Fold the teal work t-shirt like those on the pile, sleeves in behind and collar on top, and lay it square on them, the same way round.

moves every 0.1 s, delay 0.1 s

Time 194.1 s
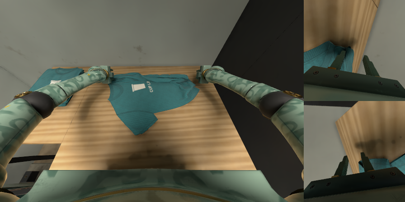C555 R584629401499565576500576435038e600567293 L426629401500565576501424565055e406570294 E500555

R500490494 L500489494
R500484490500500499500 L500484490
R500481487499499498500 L500482487498500500500
R499482486495496497500 L501483482494499499500
R499484485491493495500 L503484477489498498500
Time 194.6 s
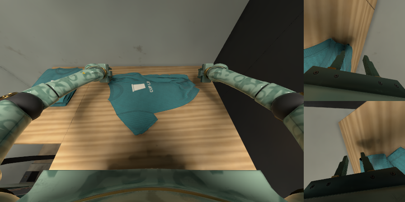C555 R584622397500566575503575434038e606565290 L426622397500566575500425566055e400568291 E500555

R500485484490492494500 L504485474487497498500
R500486484489492494500 L506486472486498498500
R500488485489491493500 L508488472486498498500
R500489486489491493500 L508491471486497498500
R500492487489492493500 L508493472486497498500
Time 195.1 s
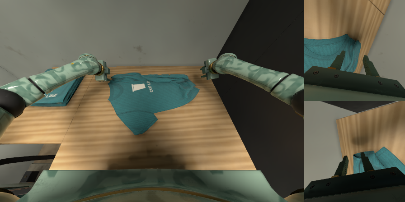C555 R584615388498580560524558422038e612555289 L429615380499583555494445583055e392560289 E500555

R500495487489492493500 L509496473486498498500
R500498487489491494500 L509499475488498499500
R500501488490490494500 L508501477489498499500
R500502488490490494500 L509502478490498499500
R499503488490491494500 L509503479491498499500
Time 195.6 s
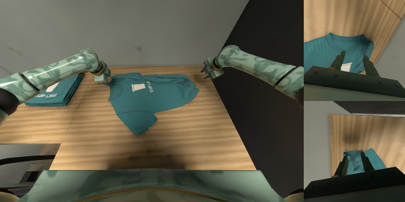C555 R584614381500590543544538419038e611551291 L434614367499593536489464593055e391557289 E500555

R498504489491491494500 L510504480491498499500
R498505489491490494500 L510505481491498500500e503495504
R499506489490490494500 L511506481491498500500
R499507490490490494500 L510506481491498499500
R498508490491491494500 L508507480491498499500
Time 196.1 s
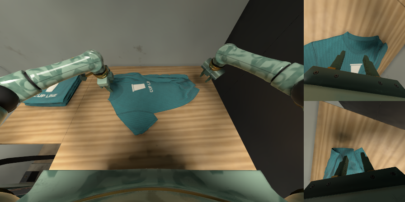C555 R583617375504596526562518424038e607551294 L439617356500598521485480597055e392556290 E500555

R498508490491491494500 L506508480492498499500
R498509491491490494500 L505510480492498500500
R498511492491490494500 L503511480491498500500
R497515494494491496500 L502514481492499499500
R497517496498493498500 L500518483494499500500
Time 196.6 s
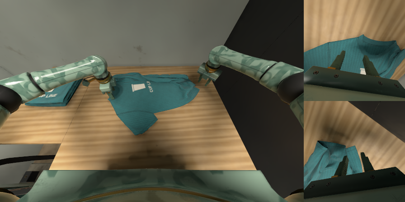C555 R583622371511599513575501434038e603552297 L442622347500600507482494598055e393557291 E500555

R498516497500495500500 L500517486495499500500
R499513499501496500500 L500513490496499500500
R499507499 L500507495
hold
hold
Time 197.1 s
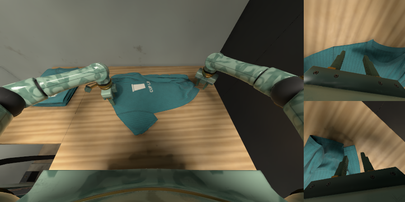C555 R582629370511598514580500440038e601556297 L442629342500600500480500598055e393560290 E500555

hold
R500500500
hold
L500499500
L500499501
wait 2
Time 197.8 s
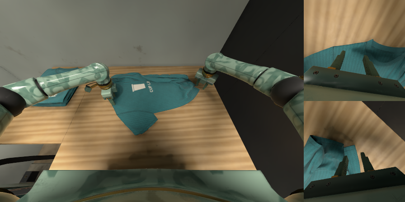C555 R582629370511598514580500440038e601556297 L442629342500600500480500598055e393560290 E500555

hold
R501503501 L499504499
R501508503 L499509500
R501513504 L500514500
R501517505 L500516501
R502518504 L499518500
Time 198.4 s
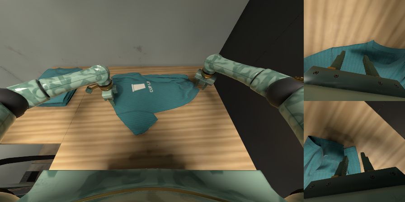C555 R582634372510598514580500440038e597559298 L442634342500600500480500598055e395563290 E500555

R501518502e490506503 L499518500
R500515500 L500514499
R501510500 L500509499
hold
hold
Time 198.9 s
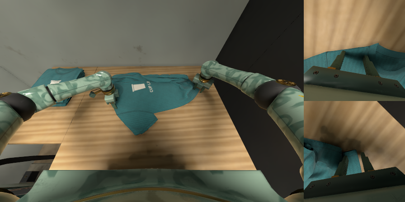C555 R582642373510598514580500440038e593562299 L441641343500600500480500598055e396566289 E500555

R500501500
hold
R500500499500500500462 L500502499500500500490
L500502500500500500490
L500502499500500500490
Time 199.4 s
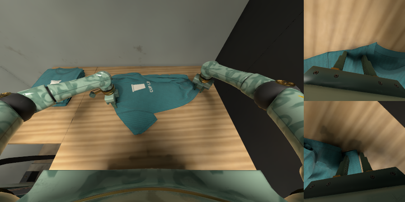C555 R582642373510598514580500440017e594562299 L441641343500600500480500598045e396566289 E500555

L500502499500500500490
L499502499500500500490
L499502499500500500490
L500502499500500500490
L500502499499500500490
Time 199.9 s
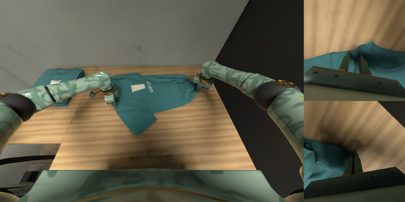C555 R582642373510598514580500440002e594562299 L441641343500600501481500598018e396566289 E500555

L500502499499500500491
L500502500500500501492
hold
L499502499500500500495
hold
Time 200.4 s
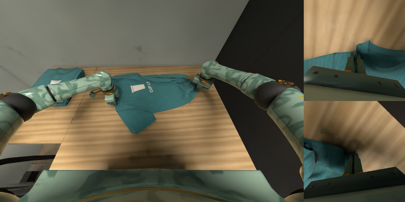C555 R582642373510598514580500440002e594562299 L441641343500600500481500598004e396566289 E500555

hold
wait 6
R502499498499502500500
R504497496499504501500 L500501499
R507494493499507501500 L500500499500501500500
R510492490499510501500 L499498499500502500500
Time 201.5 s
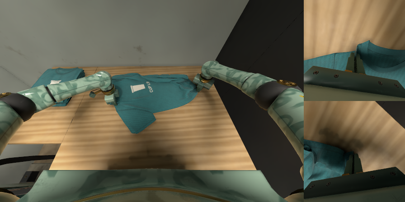C555 R584641371510599513577500437002e596561298 L442641342500600500481500598004e396566289 E500555

R512493486498513502500 L499498500500502500500
R513494484498514502500 L500498500500503500500
R513496482499514502500 L500498499500503500500
R512498480498515502500 L500498499500503500500
R511499479498515502500 L500499500500503500500
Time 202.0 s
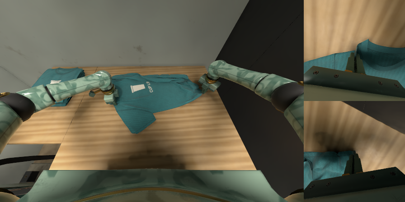C555 R590638363510599508559501419002e606558293 L441640342500600500486500599004e395566289 E500555

R510499479498515502500 L500500500500503500500
R508499477499514502500 L500500499500503500500
R506499476499514502500 L500499499500503500500
R504500475498514503500 L500499499500503500500
R502501474498513503500
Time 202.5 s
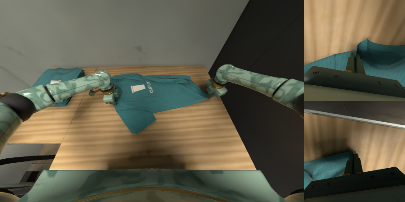C555 R595638351508600504535501406002e616556285 L441640342500600500492500600004e395566289 E500555

R501501473499513503500 L500500500500502500500
R501501472499513503500e516492483 L500500500500503500500
R500502473499512503500 L500499499500503501500
R499502474499510503500 L500499499500503501500
R499503476499508503500 L500500500500503500500
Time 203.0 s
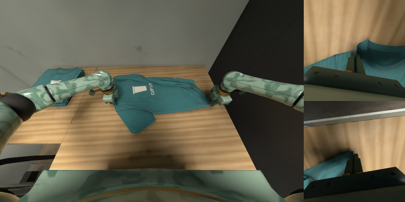C555 R595638338504600501513501401002e623554277 L441640343500600500496500600004e396566289 E500555

R499503480499507502500
R499503485500506501500 L500500499500501500500
R499502490500504501500
R499501494 L500499499500501500500
L500499500
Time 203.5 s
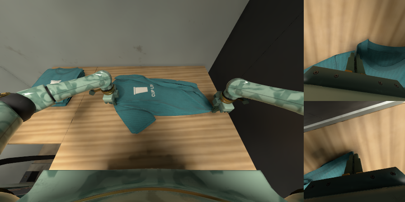C555 R595640328500600500501500400002e627553271 L441640342500600500499500600004e396566289 E500555

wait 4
R500499500
hold
R501500500
R501500500
hold
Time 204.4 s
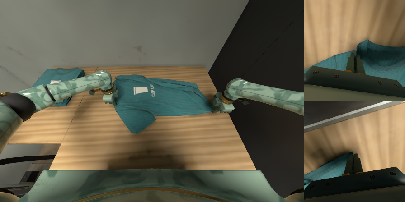C555 R595640328500600500501500400002e627553271 L441640343500600500499500600004e396566289 E500555

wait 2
R500499500500500500540
R500499500500500500540
R500500500500500500540
R500500499500500500514
hold
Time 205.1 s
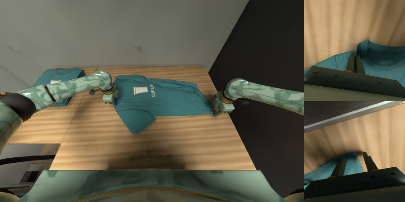C555 R595640328500600500501500400055e627553271 L441640343500600500499500600004e396566289 E500555

hold
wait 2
R499496500
R499491500
R500486502
R500483504500499500500
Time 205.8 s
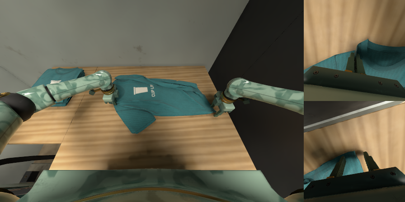C555 R595638328500600500501500400055e628552270 L441640343500600500499500600004e396566289 E500555

R498481511500496500500
R495481520500494500500
R493484528500493500500
R492491530500492500500
R492496529500492500500
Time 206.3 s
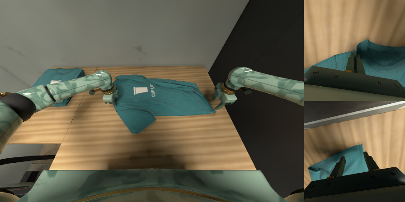C555 R593629336500600500509500400055e625551275 L441640343500600500499500600004e396566289 E500555

R493499526500493500500
R494501521500495500500
R495503515501496500500
R497502508
R499500503
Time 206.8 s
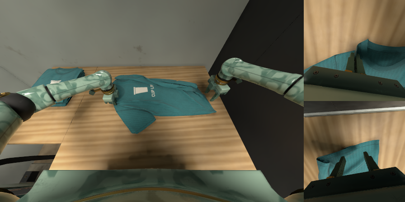C555 R589629349500600499521500402055e616553285 L441640343500600500499500600004e396566289 E500555

hold
hold
R500500499
R500502500
R501506501
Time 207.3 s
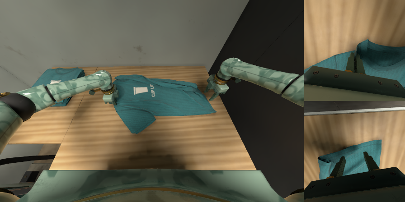C555 R589630350500600500521500402055e616553286 L441640343500600500499500600004e396566289 E500555

R501511502500499500500
R501515503
R501518503500499499500
R500519501
R500516500
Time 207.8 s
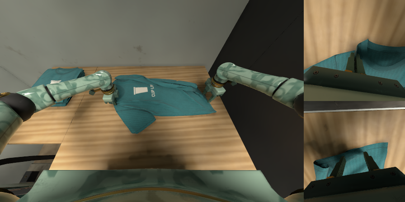C555 R589637352500600500523500403055e613557287 L441640343500600500499500600004e396566289 E500555

R500513500e496503502
R501507500
R500502500
hold
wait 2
R500501499500499500490
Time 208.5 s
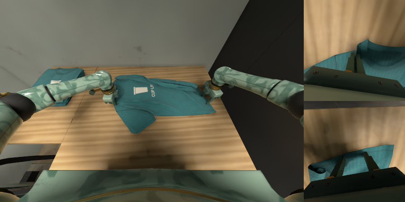C555 R589642352500600500523500403055e611559289 L441640343500600500499500600004e396566289 E500555

R500501499500499500490
R500501500500500500490
R501501500500500500490
R501501499500500500490
R500501499500500500490
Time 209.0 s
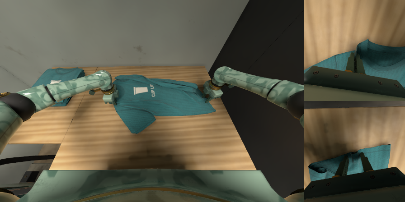C555 R589642352500600500523500403027e611559289 L441640343500600500499500600004e396566289 E500555

R500501499500500500490
R500501499500500500490
R500501499500500500491
R501501499500500500492
R501501500500500500495
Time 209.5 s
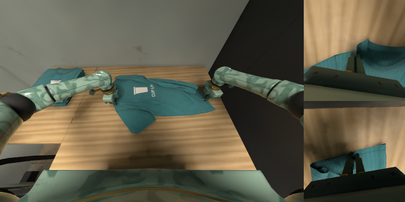C555 R589642352500600500523500403007e611559288 L441640343500600500499500600004e396566289 E500555

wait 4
R500501499500500500490
hold
hold
R500495501501501500500 L499495501
R500487502502503500500 L497489503501500500500
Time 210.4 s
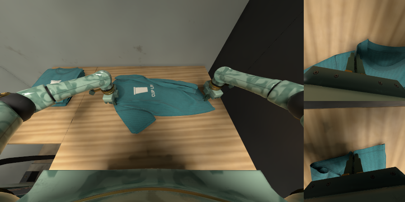C555 R589641352500600501523500403003e612559288 L441639343500600500499500600004e396565289 E500555

R499478503502504501500 L496482505502500500500
R499472504503505501500 L495476507504500500500
R498466508505506500500 L493471511506500500500
R498464510507505500500 L493468514507501500500
R497463512509504501500 L492467517508500500500
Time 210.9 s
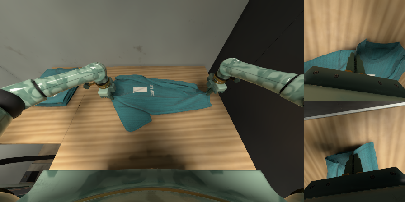C555 R589626356500600509514509401003e616552286 L438626348500600509500491600004e391559288 E500555

R497464514510504501500 L493466520510500500500
R497465515510503501500 L493465522511500500500
R496465516510503501500 L493465524510500500500
R496466517510503501500 L493465525510500500500
R496466518510503501500e502487499 L493466525511500500500
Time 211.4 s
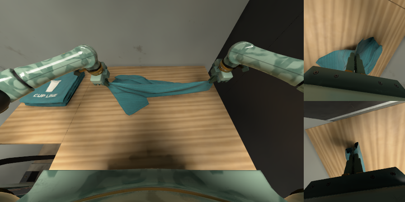C555 R587608364499597526508526404003e619547284 L435609359500597526499474597004e389554288 E500555

R497466518511503501500 L493465525511500500500
R496465518511503501500 L493464524511500501500
R496464518510504501500 L494463523511500501500
R496464518510503501500 L494464523511500500500
R496463518511502500500 L493464521510500500500e499487501
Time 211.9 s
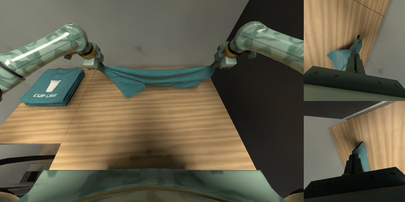C555 R584587375500589546501546411003e619540285 L431588374500589546499454589004e389547290 E500555

R496463517511501500500 L493462520511500500500
R496462517511500500500 L493462519511500500500
R495462518511500500500 L493462518511500500500
R495462518511500500500 L493462518511500500500
R496461518511500500500e494488506 L493462518510500500500
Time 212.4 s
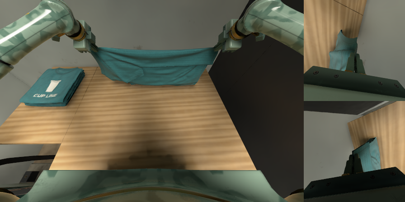C555 R582567385500578563500563422003e616535288 L427567385500578562500438578004e389541291 E500555

R496461518510500500500 L495461517511500500500
R497461518510500500500 L495461517511500500500
R497461518511500500500 L495460518511500500500
R498460518512500499500 L497461518511500500500
R499461518512501500500 L499461518512500501500
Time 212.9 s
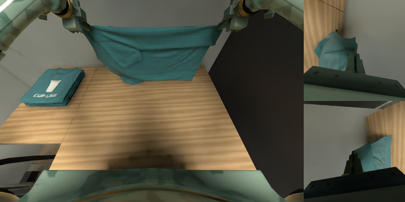C555 R580546396499565576501576435003e612530291 L424546395500565576500424565004e392536293 E500555

R501461518512501500500 L499461518512500501500
R501461518512500500500 L500460518512499500500
R500461518513500500500 L500461518513499500500
R500460518513500500500 L500460518513500500500
R501460518513500500500e489489506 L499461518513500500500
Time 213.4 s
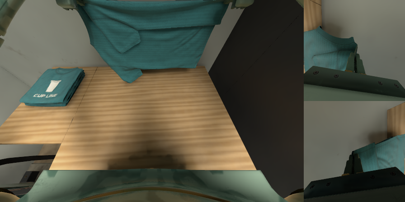C555 R579525407499546589500589454003e606526295 L424525406500547588500412547004e398531297 E500555

R501464516512501499500 L499464516512500500500
R500469513510501500500 L500469514510500500500
R500477510508500500500 L500476510508500500500
R501484507506500500500 L500483507506500500500
R501491503 L500491503
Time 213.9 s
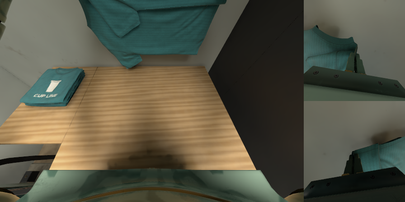C555 R580511414499532595500595468003e601522298 L424510413500532595500405532004e404527300 E500555

R500496500
hold
hold
hold
hold
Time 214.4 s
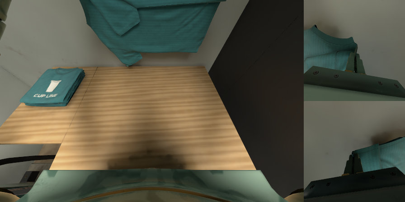C555 R579510414499531595500595469003e600522298 L424510413500531595500405531004e404526300 E500555

hold
R501498498 L499499498
hold
hold
R500499499
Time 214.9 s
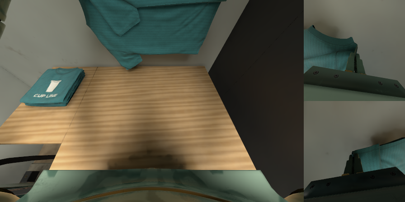C555 R580510414499531595500595469003e600521298 L424510413500532595500405532004e404527300 E500555

hold
hold
hold
R500499499
hold
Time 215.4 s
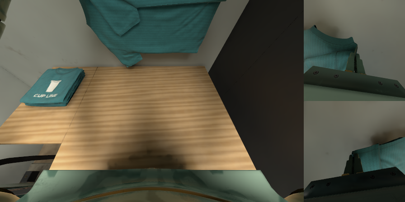C555 R580510414499531595500595469003e600521298 L424510413500532595500405532004e404527300 E500555

hold
hold
hold
hold
hold
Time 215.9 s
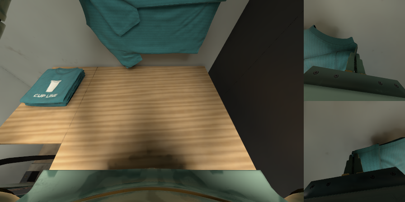C555 R580510414499531595500595469003e600521298 L424510413500532595500405532004e404527300 E500555

hold
hold
hold
hold
hold
hold
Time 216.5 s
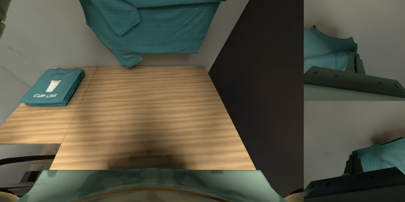C555 R580510414499531595500595469003e600521298 L424510413500532595500405532004e404527300 E500555

hold
hold
hold
hold
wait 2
R500504496499500500500 L500503496499499500500
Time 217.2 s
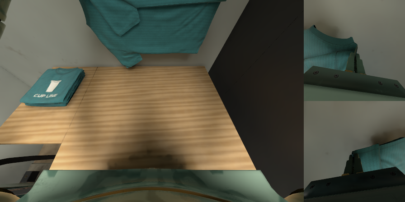C555 R580510414499531595500595469003e600521298 L424510413500532595500405532004e404527300 E500555

R500509492498500500500 L500509492498499500500
R501515487496500500500 L500516488496500500500
R501521484494500500500 L500521484494500500500e485506492
R500526481492500500500 L500525480493500500500
R500529478491500500500 L499528478491500500500
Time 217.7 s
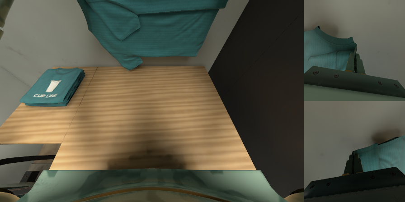C555 R580518408499538593500593462003e607525294 L424518407499538592500408538004e397530296 E500555

R500530477491500500500 L499530477490500500500
R500531476490500500500e514503489 L500530476491500500500
R500531476490500500500 L500530476491500500500
R500531476490500500500 L500531476490500500500
R500532477490500500500 L500532477490500500500
